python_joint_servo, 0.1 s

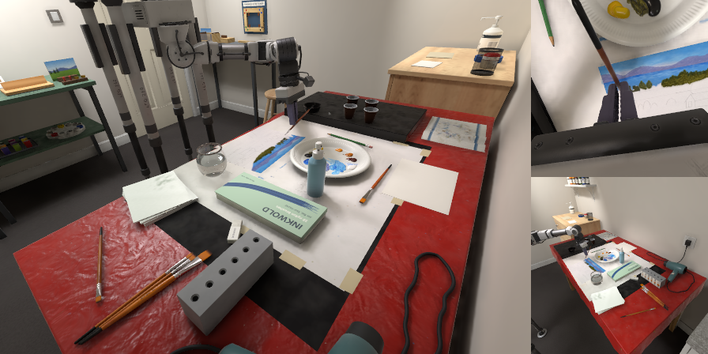R joints -59 86 83 106 98 92 130, 759 57 74, 15 0 -99, 8 -100 2, 5. Torso joints 526. Base. Camera 1239 -641 417, -55 61 -56, 76 64 -4
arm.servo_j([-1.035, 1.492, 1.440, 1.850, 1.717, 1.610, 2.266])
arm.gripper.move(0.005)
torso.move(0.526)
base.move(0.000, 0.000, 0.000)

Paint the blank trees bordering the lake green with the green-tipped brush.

arm.servo_j([-1.065, 1.499, 1.429, 1.869, 1.701, 1.619, 2.276])
arm.gripper.move(0.000)
